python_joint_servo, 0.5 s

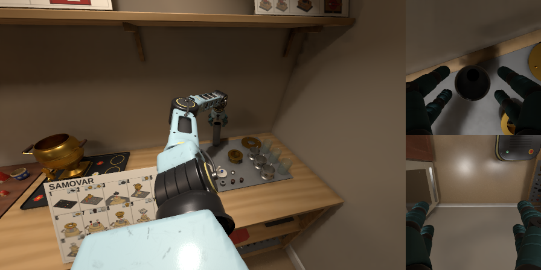R joints 25 128 -16 103 -54 94 91, 330 -477 1205, 0 0 -100, 0 100 0, 112, tips 19 -66 131, 19 66 131, -19 66 131, -19 -66 131. L joints 21 95 -37 51 -89 60 -58, 324 819 1000, 14 38 -91, 94 -34 0, 61, tips 18 39 131, 19 -38 131, -19 -38 131, -19 39 131. Torso joints 740. Base. Head 78 36. Camera 70 87 1457, 17 79 -59, 98 -21 0
right.servo_j([0.431, 2.229, -0.281, 1.792, -0.941, 1.646, 1.580])
right.gripper.move(0.112)
right.move_thumb(0.019, -0.066, 0.131)
right.move_index(0.019, 0.066, 0.131)
right.move_middle(-0.019, 0.066, 0.131)
right.move_ring(-0.019, -0.066, 0.131)
left.servo_j([0.370, 1.655, -0.638, 0.887, -1.556, 1.050, -1.020])
left.gripper.move(0.061)
left.move_thumb(0.018, 0.039, 0.131)
left.move_index(0.019, -0.038, 0.131)
left.move_middle(-0.019, -0.038, 0.131)
left.move_ring(-0.019, 0.039, 0.131)
torso.move(0.740)
base.move(0.000, 0.000, 0.000)
head.move(1.362, 0.625)

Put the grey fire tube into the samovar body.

left.servo_j([0.356, 1.636, -0.670, 0.876, -1.530, 1.000, -1.030])
left.gripper.move(0.060)
left.move_thumb(0.018, 0.036, 0.131)
left.move_index(0.019, -0.035, 0.131)
left.move_middle(-0.019, -0.036, 0.131)
left.move_ring(-0.019, 0.036, 0.131)
